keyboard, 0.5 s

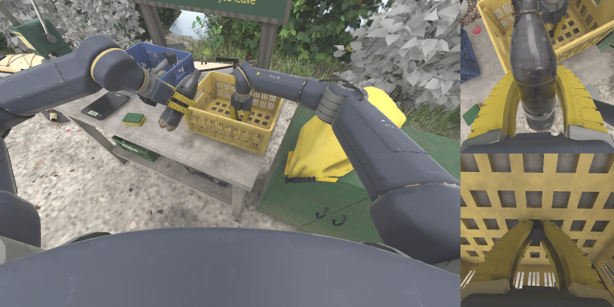R 47 569 578, -4 100 -5, 88 1 -48, 17. L -159 350 452, 41 77 48, 72 5 -69, 57. Camera 1473, 0 83 56, 100 0 0

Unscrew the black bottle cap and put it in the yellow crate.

R> z30 L> x4
